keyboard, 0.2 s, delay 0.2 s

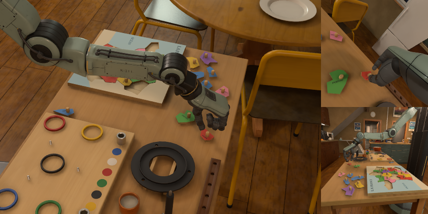R 188 965 951, 0 100 0, 100 0 0, 8, tips 20 37 149, 21 76 150, 8 52 90, -14 49 80. Base. Camera 1019, 3 68 73, 100 -4 0

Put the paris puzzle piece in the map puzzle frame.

> x1
